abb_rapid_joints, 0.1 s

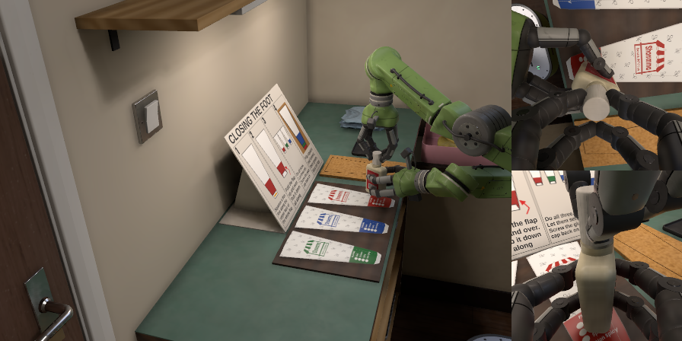R joints -45 -9 12 104 83 99 -50, 512 -89 849, 81 -47 -34, -50 -87 -1, 22, tips 19 -17 146, 18 21 147, -18 20 146, -18 -18 146. L joints -35 22 66 25 119 149 -36, 512 -106 923, 0 0 -100, 98 -17 0, 16, tips 19 15 145, 18 -17 146, -18 -5 145, -18 5 145. Torso joints 630. Base. Camera 348 1211 1572, 33 -82 -46, -94 -34 -6
T_ROB_R: MoveAbsJ [-45.1,-9.1,11.7,103.9,83.3,98.7,-50.3], vmax, fine, tool0;
T_ROB_R: g_MoveTo 21.9;
T_ROB_R: Set_thumb [18.5,-17.2,145.7];
T_ROB_R: Set_index [18.4,20.7,146.6];
T_ROB_R: Set_middle [-18.4,19.7,146.3];
T_ROB_R: Set_ring [-18.4,-18.2,145.9];
T_ROB_L: MoveAbsJ [-35.3,21.6,66.1,25.4,118.9,148.9,-35.7], vmax, fine, tool0;
T_ROB_L: g_MoveTo 15.7;
T_ROB_L: Set_thumb [18.7,14.9,145.5];
T_ROB_L: Set_index [18.4,-16.8,145.8];
T_ROB_L: Set_middle [-18.4,-5.0,144.9];
T_ROB_L: Set_ring [-18.4,4.6,145.0];
Set_torso [629.5];
Set_base [0.0,0.0,0.0];

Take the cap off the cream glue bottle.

T_ROB_R: MoveAbsJ [-45.3,-9.2,12.1,103.5,83.0,99.0,-50.7], vmax, fine, tool0;
T_ROB_R: g_MoveTo 6.9;
T_ROB_R: Set_thumb [18.4,1.3,137.5];
T_ROB_R: Set_index [18.4,-9.2,133.1];
T_ROB_R: Set_middle [-18.4,-8.6,132.6];
T_ROB_R: Set_ring [-18.4,9.6,133.1];
T_ROB_L: MoveAbsJ [-34.9,23.2,63.4,27.0,118.6,149.3,-12.9], vmax, fine, tool0;
T_ROB_L: g_MoveTo 0.7;
T_ROB_L: Set_thumb [18.6,-7.5,133.8];
T_ROB_L: Set_index [18.4,16.3,127.9];
T_ROB_L: Set_middle [-18.4,24.8,125.0];
T_ROB_L: Set_ring [-18.4,-25.2,125.0];
